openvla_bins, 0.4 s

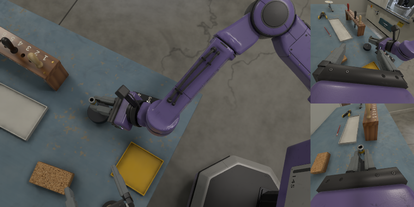R -162 2 783, -85 -17 49, 34 -89 30, 17. L -133 171 594, -41 -66 63, 90 -41 16, 94. Camera 1700, 0 -31 -95

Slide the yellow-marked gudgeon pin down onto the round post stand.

128 131 134 128 128 128 0 128 128 128 128 128 128 255
